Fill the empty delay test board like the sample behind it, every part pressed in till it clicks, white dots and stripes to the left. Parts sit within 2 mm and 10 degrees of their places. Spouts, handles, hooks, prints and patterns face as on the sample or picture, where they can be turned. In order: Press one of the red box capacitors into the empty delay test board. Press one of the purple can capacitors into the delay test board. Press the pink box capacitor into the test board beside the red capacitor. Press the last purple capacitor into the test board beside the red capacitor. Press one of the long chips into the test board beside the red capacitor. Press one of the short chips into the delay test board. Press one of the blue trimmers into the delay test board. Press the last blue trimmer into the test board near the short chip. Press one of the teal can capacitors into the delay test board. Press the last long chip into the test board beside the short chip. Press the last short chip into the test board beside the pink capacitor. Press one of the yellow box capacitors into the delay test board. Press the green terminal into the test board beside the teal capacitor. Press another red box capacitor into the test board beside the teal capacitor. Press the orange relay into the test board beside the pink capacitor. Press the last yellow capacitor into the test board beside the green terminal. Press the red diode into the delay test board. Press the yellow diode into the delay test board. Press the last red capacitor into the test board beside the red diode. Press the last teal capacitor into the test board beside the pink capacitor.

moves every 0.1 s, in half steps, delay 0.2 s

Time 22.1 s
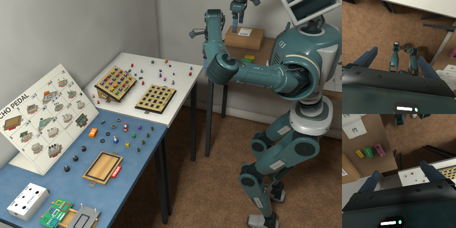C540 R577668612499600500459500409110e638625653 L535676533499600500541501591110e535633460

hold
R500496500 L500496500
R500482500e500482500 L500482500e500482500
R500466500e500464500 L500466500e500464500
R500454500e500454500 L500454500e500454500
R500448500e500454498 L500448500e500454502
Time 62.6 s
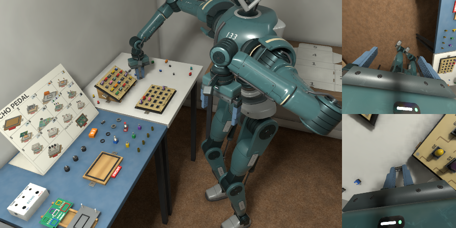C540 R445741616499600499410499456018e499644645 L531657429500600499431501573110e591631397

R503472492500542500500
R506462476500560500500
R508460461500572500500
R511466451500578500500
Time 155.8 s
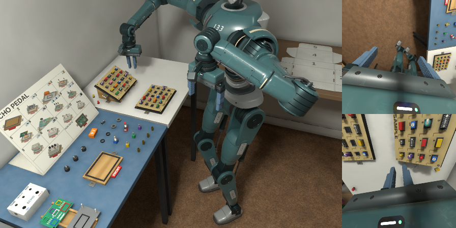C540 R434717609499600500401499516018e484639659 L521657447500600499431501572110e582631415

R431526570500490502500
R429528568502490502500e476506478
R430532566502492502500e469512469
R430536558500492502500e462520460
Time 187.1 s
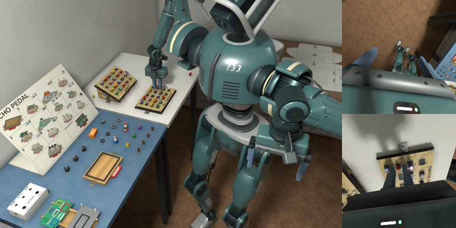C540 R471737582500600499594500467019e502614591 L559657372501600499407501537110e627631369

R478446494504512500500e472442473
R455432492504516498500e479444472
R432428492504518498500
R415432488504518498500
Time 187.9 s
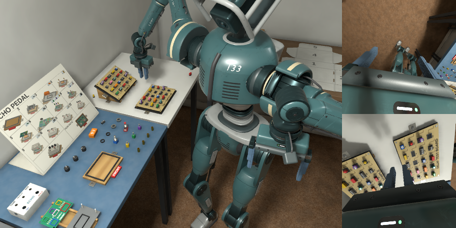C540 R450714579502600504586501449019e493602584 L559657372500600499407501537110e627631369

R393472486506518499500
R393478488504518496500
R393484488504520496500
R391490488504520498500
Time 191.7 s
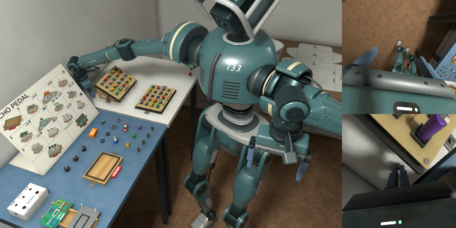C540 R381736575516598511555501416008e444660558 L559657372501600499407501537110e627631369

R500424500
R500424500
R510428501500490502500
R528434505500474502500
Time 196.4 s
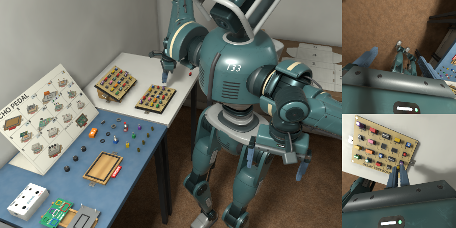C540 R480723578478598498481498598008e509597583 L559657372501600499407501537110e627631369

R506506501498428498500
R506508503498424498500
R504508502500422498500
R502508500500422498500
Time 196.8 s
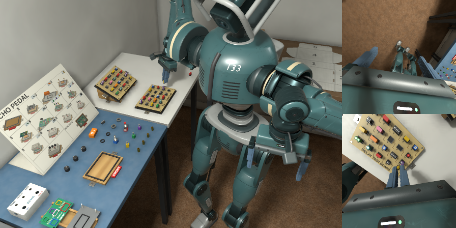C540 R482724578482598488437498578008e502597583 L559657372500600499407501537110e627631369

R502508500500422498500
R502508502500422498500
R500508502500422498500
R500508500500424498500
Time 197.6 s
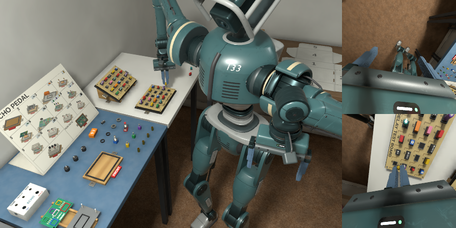C540 R482727579504598481404499473008e479600578 L559657372500600499407501537110e627631369

R498508496500424500500
R500506496500424500500
R500506496500422498500
R501508494500422498500
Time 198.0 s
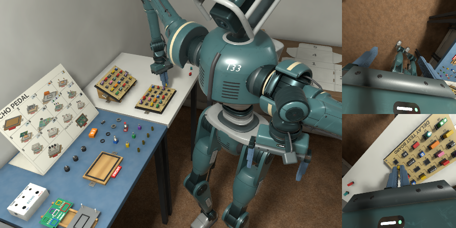C540 R482729578513598486428499430008e471601575 L559657372501600499407501537110e627631369

R501508494500426500500
R502506496500436500500
R502504498500448500500
R502502500500470500500
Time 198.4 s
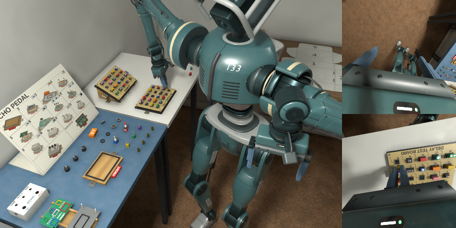C540 R482730577519598497484500401008e462603569 L559657372501600499407501537110e627631369

R500500500
hold
R500500500500500500500
hold
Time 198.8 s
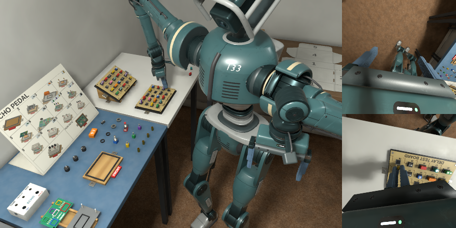C540 R482731577519598501502500400008e461604569 L559657372501600499407501537110e627631369

R510502501498500496500
R518506502496500496500
R514512501
R504516500
R500516500500500498500
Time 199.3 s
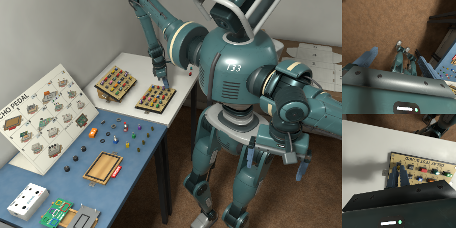C540 R485732577521598499503499400008e461605570 L559657372501600499407501537110e627631369

R500516500
R500516500
R500516500
R500518498
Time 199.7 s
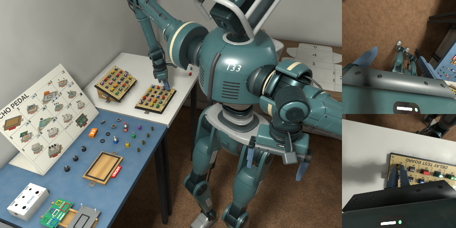C540 R485735578522598499503499400008e460609571 L559657372501600499407501537110e627631369

R500522498
R500512498
R500502498
R500498498
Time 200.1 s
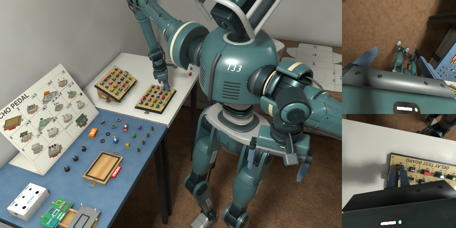C540 R485735578522597500503499400008e459609571 L559658372500600499407501537110e627631369

hold
hold
hold
R500498498500500500512
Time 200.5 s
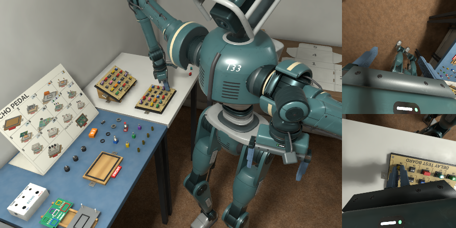C540 R485735578522598500503499400008e460609571 L559657373501600499407501537110e627631369

hold
hold
hold
R500498502
R500482502
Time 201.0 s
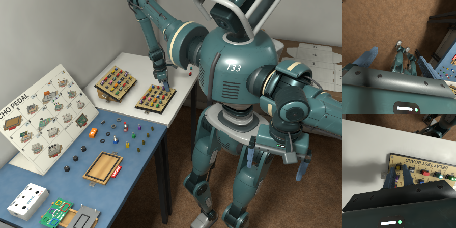C540 R485735577522598500503499400020e460609571 L559657372500600499407501537110e627631369

R500462502
R500440502
R500430500e502438452
R500434500e497446447
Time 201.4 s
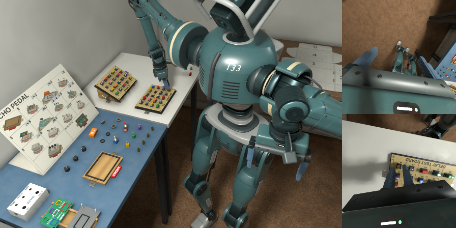C540 R485730577522598500503499400020e461601567 L559657373501600499407501537110e627631369

R500448500e496458455
R500470500
hold
R500500500
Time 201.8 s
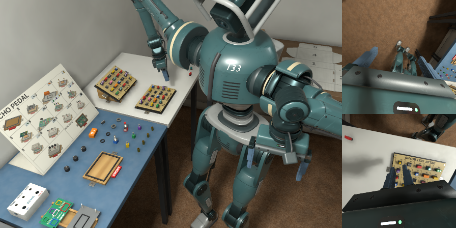C540 R485717577521598500503499400020e461592558 L559657372501600499407501537110e627631369

hold
hold
B500500495
B499501485
B497502473
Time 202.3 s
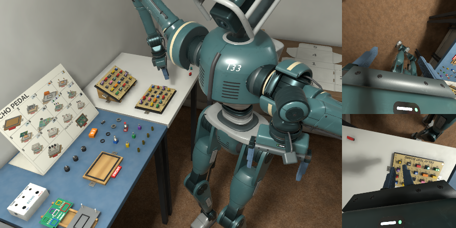C540 R485716577522598500503499400020e461592559 L559657372501600499407501537110e627631369

B496503462
B496503453
B495504445
B494505437
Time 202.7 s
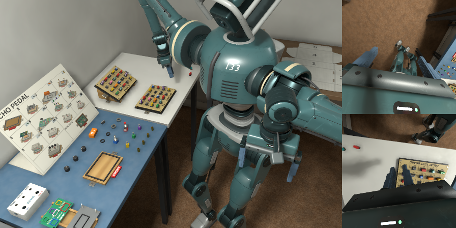C540 R493716582522598498496499400020e467592565 L552657373500600499410501544110e620631364

B494505430
B494505426
B494506423
B493506420
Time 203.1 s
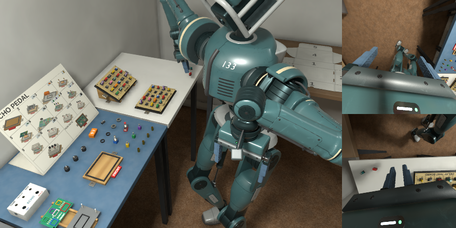C540 R518716593521598493475499403020e493592584 L532657376500600499421501562110e593631352

B493506419
B493506421
B493505424
B494505429
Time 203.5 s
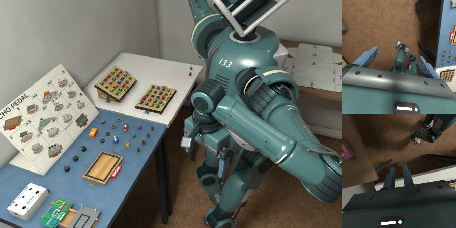C540 R549717599518598489452499412020e523592595 L511657384500600499438501579110e564631347

B495505435
B495504442
B495503449
B496503458
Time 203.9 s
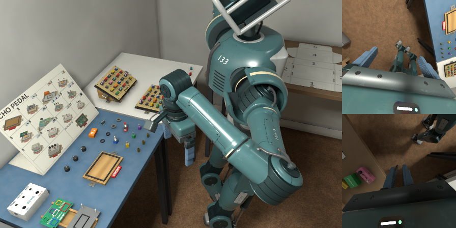C540 R576717598516598485435499424020e549592600 L494657396500600499456501590110e540631348

B497503469
B498502480
B500500491
hold
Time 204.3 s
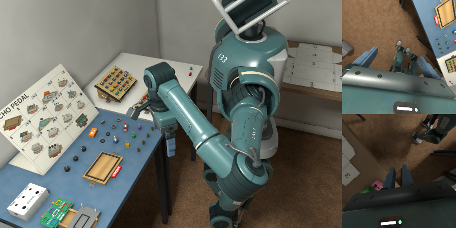C540 R590717595514598484427499431020e560592600 L487657403500600499466501594110e530631350

hold
hold
hold
hold
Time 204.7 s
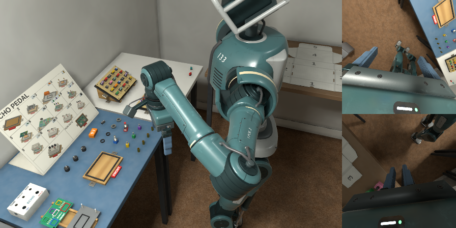C540 R592717595514598483426499432020e562592600 L486657404500600499467501594110e528631350

R494502501
R486508505502500504500
R473512510501500506500
R459518514501500510500
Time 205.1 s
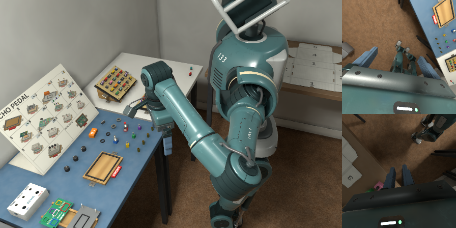C540 R591717595514598484426499432020e562592600 L486657404500600499467501594110e528631350

R444522517503502512500
R430524520503502514500
R416526520504504518500
R402526521504504522500e505518513
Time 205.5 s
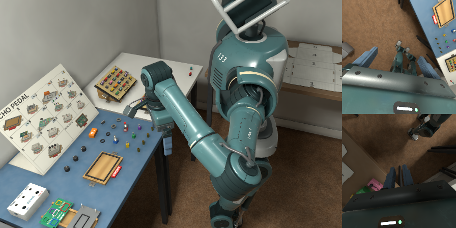C540 R581721598506599485426494433020e563594602 L486657404500600499467501594110e528631350

R386524521504504524500
R372520518501506528500
R358514515501508530500
R348506512499510532500
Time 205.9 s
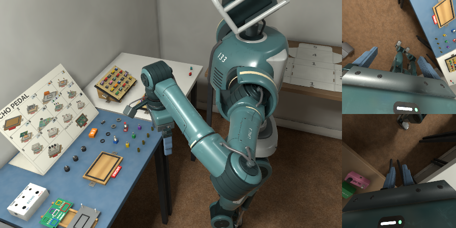C540 R559726602489599487426484435020e563599605 L486657404500600499467501594110e528631350

R343498507499510534500e503528514
R343492501497512532500e502532516
R350488494495512528500e502538518
R361486487496514522500e500542520
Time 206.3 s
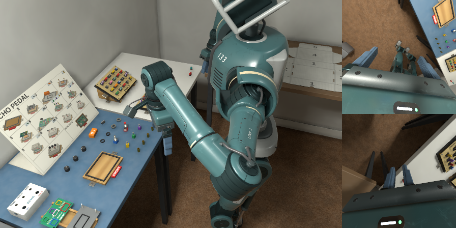C540 R527727604466593488428466440020e563605608 L486658404500600499467501594110e528631350

R377492481497514516500
R396498474495516510500
R414506474496518502500
R432508478496518498500
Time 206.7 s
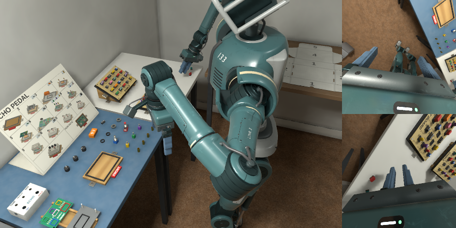C540 R499725600452587489428454448020e562615612 L486657404500600499467501594110e528631350

R448508481497520494500
R459506486497524492500e505568511
R469502493495528489500e505566507
R480498502495530489500
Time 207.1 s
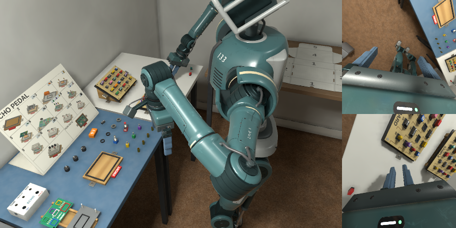C540 R485726595454588493420455460020e563629615 L486657404500600499467501594110e528631350

R489494509495532487500
R500492518493534487500e526564500
R512490525493536485500e528556497
R525490532493536485500e533548493
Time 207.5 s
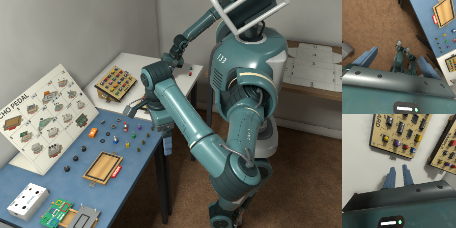C540 R480726596461592500410461482020e567643616 L486657404500600499467501594110e528631350

R533488537494536483500e535548491
R540484540494536483500e535546487
R546484540494534483500e535538487
R553484539493532485500e535526487
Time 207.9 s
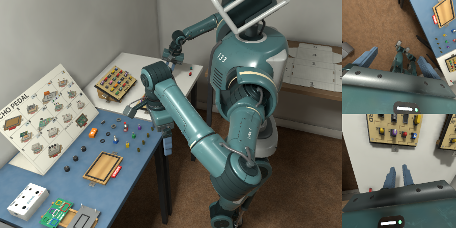C540 R485723602470595503405470505020e572651614 L486657404500600499467501594110e528631350

R557484537495532486500e536526485
R559486536496530484500
R557486531495528486500
R556486527495526487500
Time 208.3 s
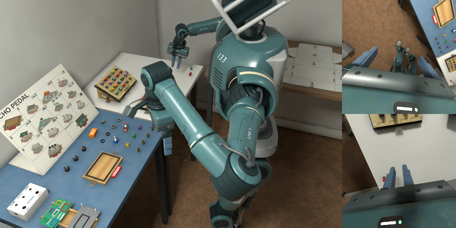C540 R495720610482598505406481530020e581658611 L486657404500600499467501594110e528631350

R552486523495522487500
R546488520495518487500
R541490516497516490500
R533492511499514494500
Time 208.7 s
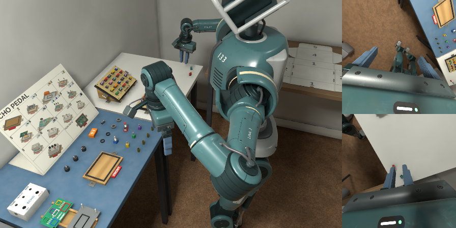C540 R508717617493600503413493549020e588663608 L486657404500600499467501594110e528631350

R525494508498510496500
R516496505498504496500
hold
hold
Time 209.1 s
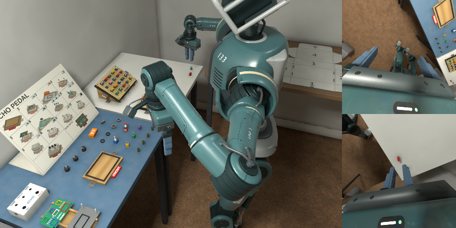C540 R514715620498600502418497557020e591664606 L486657404500600499467501594110e528631350

R500516500
R500532502e500496502
R500546502e500496502
R500552500
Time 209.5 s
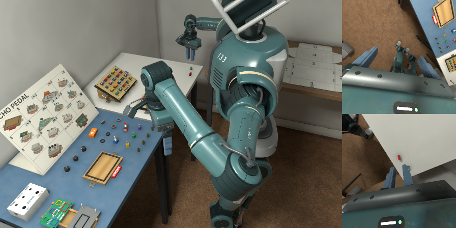C540 R515716620499600501418498557020e591664606 L486657404500600499467501594110e528631350

R500548500
R498536502
R498518500502502500500
R500506500
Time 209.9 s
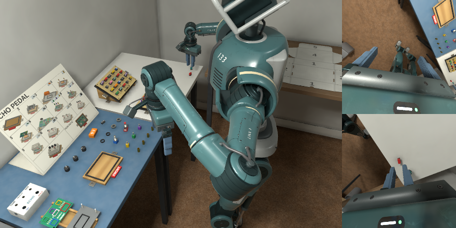C540 R515727620499600501418499557020e590664606 L486657404500600499467501594110e528631350

hold
hold
R498526498498502500500
R498550496498504502500
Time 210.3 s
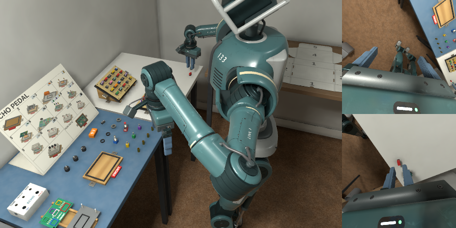C540 R515729620499600502418498558020e590664606 L486657404500600499467501594110e528631350

R498548498
R500532500
R498518500500500500500
R500512500
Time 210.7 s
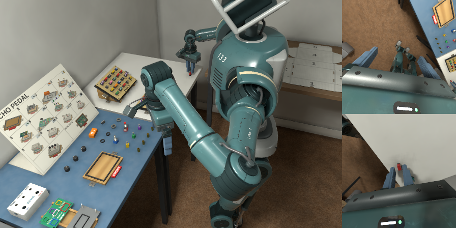C540 R514737620498600501419498559020e588666607 L486657404500600499467501594110e528631350

R500506500
hold
hold
R500500500500500500480
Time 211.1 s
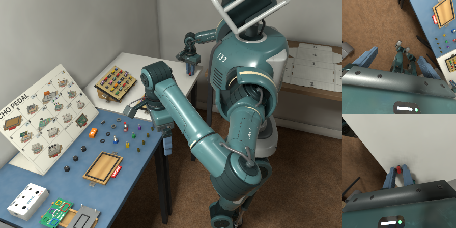C540 R514739620498600501420498559020e588666607 L486657404500600499467501594110e528631350

hold
hold
hold
R496496498
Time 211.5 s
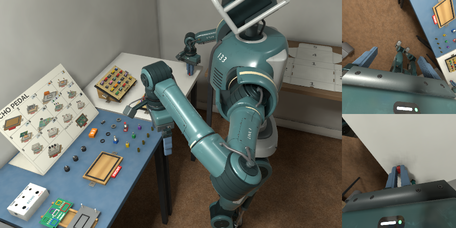C540 R514739620498600501420498559008e588666607 L486657404500600499467501594110e528631350

R483486486500496500500
R467474471500494500500
R446468453500492500500
R433470440500490500500e437460530
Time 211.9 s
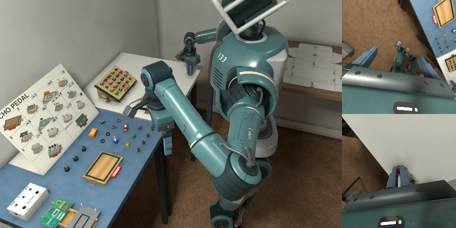C540 R512737618498600501418498558007e585664608 L486657404500600499467501594110e528631350

R435476442500490500500
R446482451498490500500e444482515
R450484455498492502500e460528498
R443486446498492502500e457564486
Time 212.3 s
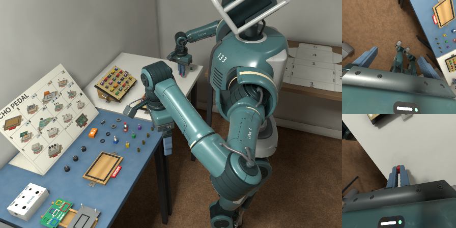C540 R501732608499600502415498553007e575658613 L486657404500600499467501594110e528631350

R434484438500490500500e442578477
R426484431500488500500e427580467
R422484428500488500500e417572462
R422490428500488500500e414560458
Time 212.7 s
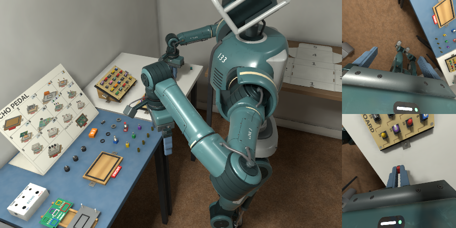C540 R488728595499600501412498547007e560673608 L486657404500600499467501594110e528631350

R424496433500488502500e416548456
R437510442500490502500
R456522458500492500500
R476522478500494500500
